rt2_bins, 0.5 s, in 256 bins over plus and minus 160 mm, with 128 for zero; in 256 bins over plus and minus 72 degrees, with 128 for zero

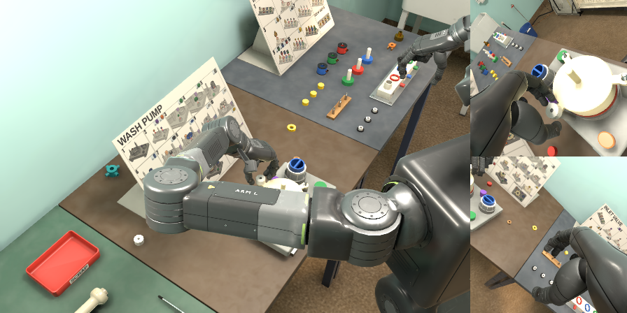R 420 -249 1143, 0 0 -100, 76 65 0, 62, tips 15 9 124, 24 85 126, 6 85 125, -10 40 66, -22 39 60. L 424 195 947, 0 1 -100, -11 99 1, 34, tips 15 -23 124, 23 -71 125, 7 -71 125, -10 -40 66, -22 -39 59. Base. Camera -332 608 1927, 63 -28 -72, -41 -91 1

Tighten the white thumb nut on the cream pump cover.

0 128 128 128 128 128 128 91 128 128 128 128 128 128 128 128 128 128 128 128 128 128 128 128 127 128 127 128 183 166 128 128 128 128 128 128 128 128 128 128 128 128 128 128 128 128 128 128
